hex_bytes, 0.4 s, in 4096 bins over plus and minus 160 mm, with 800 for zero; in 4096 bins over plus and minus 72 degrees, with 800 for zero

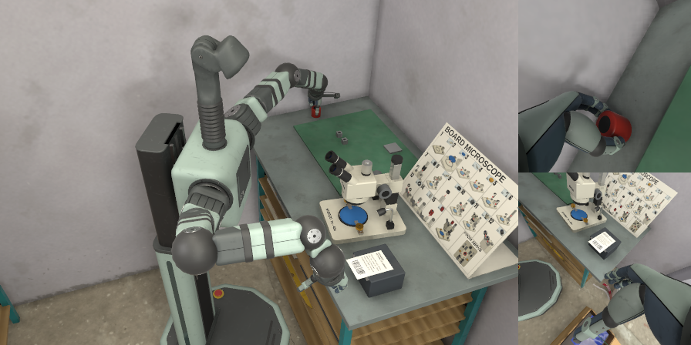R 104 955 723, -46 88 15, 82 36 44, 81, tips 13 -10 103, 18 89 104, 3 90 105, -11 90 102. L 208 1181 1839, 0 100 -1, 4 -1 -100, 35, tips 13 -13 104, 20 -61 106, 5 -61 105, -8 -34 54. Base. Camera 1209, -2 64 77, 100 4 0

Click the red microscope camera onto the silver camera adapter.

8008008008008008000008008008008008008008008008008008008007F68077D2800800800C238067F18047F78127F77F980D8048007FF7EE800800800
